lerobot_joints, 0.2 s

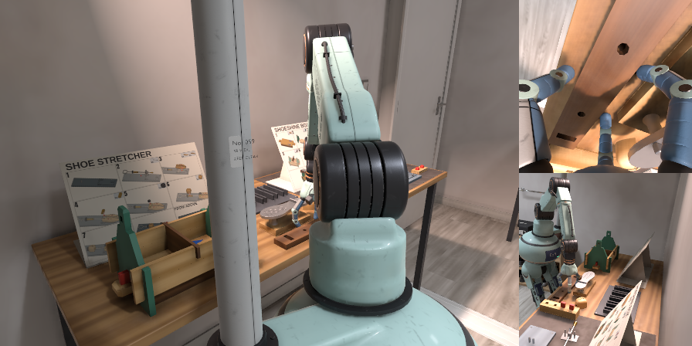R joints 26 46 98 5 31 -48, 456 -229 22, 0 0 -100, 95 31 0, 86, tips 0 -51 147, 44 26 147, -44 26 147. Torso joints 299. Base. Camera -395 312 510, 88 -36 -30, -38 -92 -1
{"j1.pos": 25.6, "j2.pos": 45.8, "j3.pos": 97.7, "j4.pos": 5.1, "j5.pos": 31.0, "j6.pos": -47.8, "grip.pos": 61, "thumb_x.pos": 0.0, "thumb_y.pos": -50.8, "thumb_z.pos": 146.8, "index_x.pos": 44.3, "index_y.pos": 25.6, "index_z.pos": 146.5, "middle_x.pos": -44.4, "middle_y.pos": 25.9, "middle_z.pos": 146.6, "t1.pos": 298.9, "forward.pos": 0.0, "left.pos": 0.0, "turn_left.pos": 0.0}

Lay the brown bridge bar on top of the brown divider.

{"j1.pos": 25.6, "j2.pos": 46.4, "j3.pos": 97.7, "j4.pos": 5.3, "j5.pos": 30.3, "j6.pos": -47.9, "grip.pos": 61, "thumb_x.pos": 0.0, "thumb_y.pos": -51.4, "thumb_z.pos": 146.8, "index_x.pos": 44.0, "index_y.pos": 25.5, "index_z.pos": 146.2, "middle_x.pos": -44.7, "middle_y.pos": 26.0, "middle_z.pos": 146.6, "t1.pos": 299.0, "forward.pos": 0.1, "left.pos": 0.0, "turn_left.pos": 0.0}
